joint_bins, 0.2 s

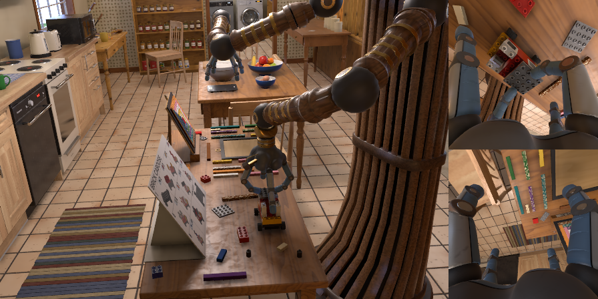R joints 29 66 79 95 -66 -102 -130, 259 -852 1074, 0 0 -100, 98 18 0, 195, tips 0 -110 179, 109 0 179, 0 109 179, -109 0 179. L joints 29 74 -120 110 64 -69 -111, 500 35 864, -2 0 -100, 93 -36 -2, 48, tips 0 33 163, 127 0 173, 0 -34 165, -121 0 175. Torso joints 483. Base. Camera 1150 1199 1598, -36 -85 -39, -91 41 -4

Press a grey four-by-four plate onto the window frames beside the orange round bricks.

128 128 128 128 128 128 128 255 128 128 128 128 128 128 128 128 128 128 128 128 128 128 128 127 128 128 128 43 128 128 128 128 128 128 128 128 128 128 128 128 128 128 128 128
